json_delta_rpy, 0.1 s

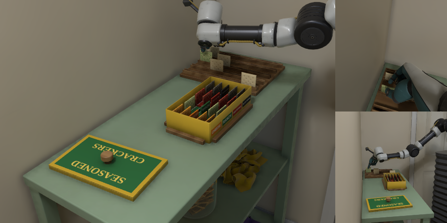R 504 -612 78, 33 -30 -90, -59 -81 5, 4, tips 15 33 124, 16 61 126, 6 43 74, -10 40 66, -21 39 60. Base. Camera 483 716 589, 11 -86 -50, -99 -10 -5

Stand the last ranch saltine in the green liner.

{"arm": {"position": {"x": 0.0, "y": 0.1, "z": -2.0}, "grip": 0.04}}
